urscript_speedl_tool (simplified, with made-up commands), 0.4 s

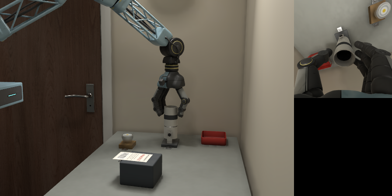R 107 280 1415, 0 100 0, -83 0 56, 71, tips 0 -45 176, 30 42 178, 0 49 179, -30 42 178. Camera 1272, 0 15 99, 100 0 0

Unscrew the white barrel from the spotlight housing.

speedl(in_tool([0.003, 0.002, 0.000, 0.01, 0.00, 1.81]), a=5)
rq_move(141)
set_thumb([0.000, 0.000, 0.000])
set_index([0.000, 0.000, 0.000])
set_middle([0.000, -0.006, 0.000])
set_ring([0.000, 0.000, 0.000])
